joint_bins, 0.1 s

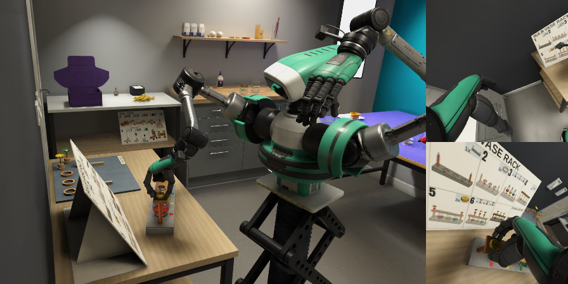R joints 130 27 -123 106 -98 86 -59, 514 -133 143, 0 -1 -100, 67 -74 0, 29, tips 15 25 124, 24 69 125, 6 69 125, -10 40 66, -21 39 59. L joints 19 125 34 101 122 -88 28, 370 304 485, 0 0 -100, -100 0 0, 96, tips 15 12 123, 21 -106 124, 4 -106 125, -13 -107 122, -28 -104 102. Torso joints 254. Base. Camera 1003 724 656, -60 -74 -32, -79 61 5

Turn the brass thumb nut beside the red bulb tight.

131 141 124 138 116 104 94 79 128 128 128 128 128 128 128 128 128 128 128 128 128 128 128 128 127 127 129 127 128 128 255 128 128 128 128 128 128 128 128 128 128 128 128 128 128 128 129 128 128 128
